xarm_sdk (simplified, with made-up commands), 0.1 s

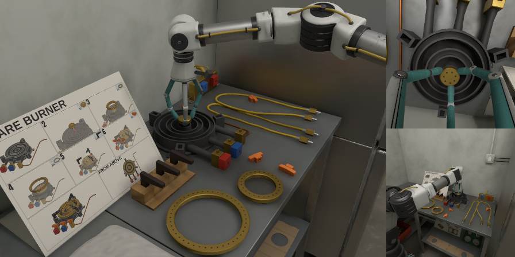R 776 -198 894, 0 0 -100, 34 94 0, 37, tips 0 -26 199, 20 12 199, -22 14 199. Base. Camera 175 614 1489, 48 -69 -53, -82 -57 0
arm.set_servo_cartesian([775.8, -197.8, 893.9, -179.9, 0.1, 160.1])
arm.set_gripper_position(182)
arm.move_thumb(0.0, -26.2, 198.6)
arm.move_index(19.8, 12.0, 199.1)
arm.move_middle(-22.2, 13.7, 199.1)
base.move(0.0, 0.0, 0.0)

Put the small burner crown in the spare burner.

arm.set_servo_cartesian([775.7, -197.6, 888.8, -179.8, 0.1, 160.1])
arm.set_gripper_position(112)
arm.move_thumb(0.0, -5.4, 193.0)
arm.move_index(-4.6, -3.1, 189.4)
arm.move_middle(3.9, -2.5, 189.2)
